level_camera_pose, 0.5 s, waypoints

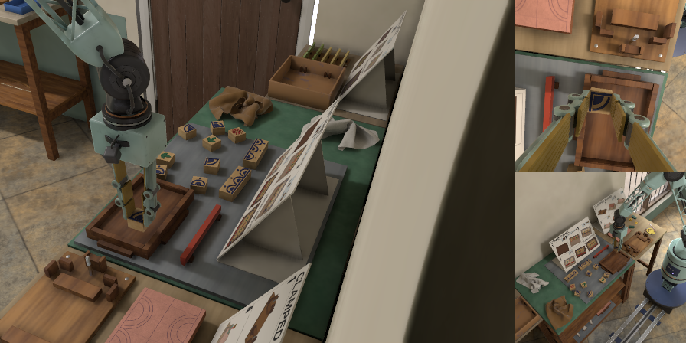R -209 709 744, 0 100 0, -94 0 35, 38. Base. Camera 1645, 5 61 79, 100 -7 0
R448677436500600500406500535038 B500500500

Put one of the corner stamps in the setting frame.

R448685435500600500406500535028
